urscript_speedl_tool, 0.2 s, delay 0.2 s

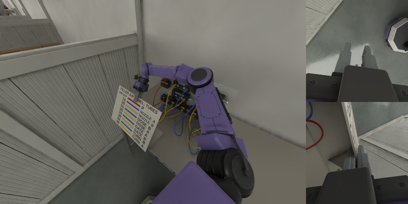R -110 450 520, -36 85 -39, -58 -53 -62, 7. L -744 315 -52, 3 96 27, 99 0 -12, 25. Base. Head -38 42. Camera 698, 0 67 74, 100 0 0

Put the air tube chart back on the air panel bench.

speedl(in_tool([-0.003, -0.071, -0.031, 0.00, 0.00, 0.00]), a=5) # right
rq_move(255) # right
speedl(in_tool([0.000, 0.000, 0.000, 0.00, 0.00, 0.00]), a=5) # left
rq_move(188) # left
set_base([0.000, 0.000, 0.00])
set_head([0.00, 0.00])
